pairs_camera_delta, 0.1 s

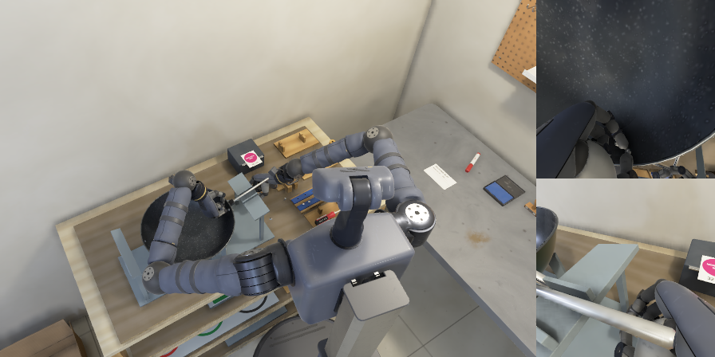R -60 77 1692, -42 86 30, -68 -52 52, 0, tips 18 41 106, 19 55 107, 7 45 63, -11 43 56, -22 42 51. L -151 88 1583, 68 -10 72, 8 -97 -21, 1, tips 17 -34 106, 19 -56 107, 7 -45 63, -10 -43 56, -22 -42 51. Base. Camera 1478, 2 -62 -78

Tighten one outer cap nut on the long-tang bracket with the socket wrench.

R: position x=+0 y=+0 z=+0 rotation rx=+0.0 ry=+0.1 rz=+0.1 thumb thumb_x=+5 thumb_y=+25 thumb_z=-17 index index_x=+9 index_y=-30 index_z=-32 ring ring_x=+1 ring_y=-1 ring_z=+0 little little_x=+0 little_y=+0 little_z=+0 | L: position x=+0 y=+0 z=+0 grip=+5 thumb thumb_x=+0 thumb_y=+4 thumb_z=+1 index index_x=-1 index_y=-2 index_z=+0 middle middle_x=+0 middle_y=+0 middle_z=+0 ring ring_x=+0 ring_y=+0 ring_z=+0 little little_x=+0 little_y=+0 little_z=+0 | base forward=+0 left=+0 turn_left=+0.0
